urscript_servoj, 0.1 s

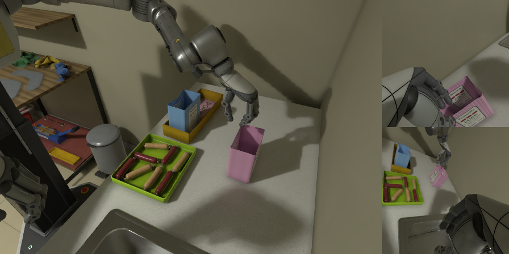R joints 35 61 -27 127 68 -73 14, 581 -240 270, 0 0 -100, 70 71 0, 31, tips 15 27 134, 25 74 136, 6 74 135, -11 75 132. L joints 67 48 -74 79 52 -53 56, 820 248 183, -1 -1 -100, -100 2 1, 22, tips 15 -32 134, 25 -69 136, 7 -69 135, -12 -70 132. Torso joints 916. Base. Camera 929 -298 607, -33 69 -64, 91 42 -1
servoj([0.6148, 1.0702, -0.4789, 2.2193, 1.1952, -1.2773, 0.2469]) # right
rq_move(179) # right
set_thumb([0.015, 0.027, 0.134]) # right
set_index([0.025, 0.074, 0.136]) # right
set_middle([0.006, 0.074, 0.135]) # right
set_ring([-0.011, 0.075, 0.132]) # right
servoj([1.1673, 0.8367, -1.2941, 1.3782, 0.9030, -0.9165, 0.9858]) # left
rq_move(202) # left
set_thumb([0.015, -0.032, 0.134]) # left
set_index([0.025, -0.069, 0.136]) # left
set_middle([0.007, -0.069, 0.135]) # left
set_ring([-0.012, -0.070, 0.132]) # left
set_torso([0.916])
set_base([0.000, 0.000, 0.0000])

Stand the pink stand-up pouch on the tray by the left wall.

servoj([0.6138, 1.0711, -0.4777, 2.2227, 1.1955, -1.2772, 0.2491]) # right
set_thumb([0.015, 0.028, 0.134]) # right
set_ring([-0.011, 0.074, 0.131]) # right
servoj([1.1778, 0.8071, -1.2948, 1.3276, 0.9036, -0.9093, 0.9735]) # left
rq_move(201) # left
set_thumb([0.016, -0.031, 0.134]) # left
set_index([0.026, -0.070, 0.136]) # left
